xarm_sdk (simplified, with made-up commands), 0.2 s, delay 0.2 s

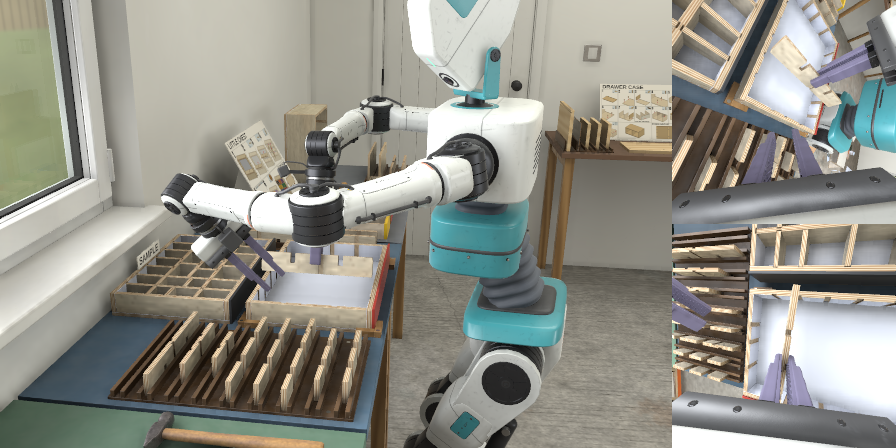R 383 128 111, -5 27 -96, 16 -95 -27, 9. L 412 302 131, -45 -47 -76, -52 -55 65, 30. Base. Camera -151 1438 666, 33 -89 -32, -94 -35 0
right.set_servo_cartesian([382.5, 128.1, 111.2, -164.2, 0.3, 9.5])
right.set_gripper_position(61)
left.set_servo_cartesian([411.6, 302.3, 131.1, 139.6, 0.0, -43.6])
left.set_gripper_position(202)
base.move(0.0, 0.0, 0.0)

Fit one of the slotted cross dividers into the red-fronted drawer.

right.set_servo_cartesian([380.5, 128.3, 107.2, -178.6, 0.3, 11.3])
right.set_gripper_position(0)
left.set_servo_cartesian([436.5, 366.8, 106.0, 153.1, 0.0, -54.9])
